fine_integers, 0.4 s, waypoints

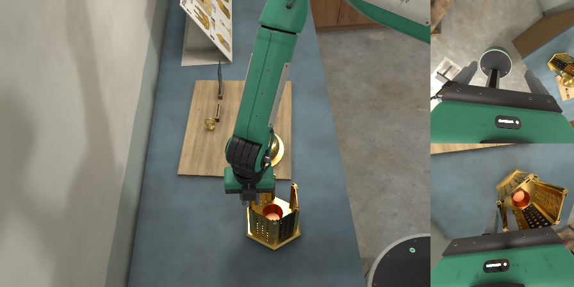R 475 -524 133, 0 0 -100, -74 67 0, 20. L 500 -27 400, 0 0 -100, 0 -100 0, 110. Base. Camera 788 -156 1026, -33 -50 -80, -75 65 -10
47537,-52384,13310,12715,-28680,47,1970,50039,-2699,40016,-31403,-13,7,11000,0,0,0

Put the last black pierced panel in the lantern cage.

46591,-53892,20354,12690,-28651,3,1970,50045,-2727,39990,-31413,-12,-11,11000,6,-16,8
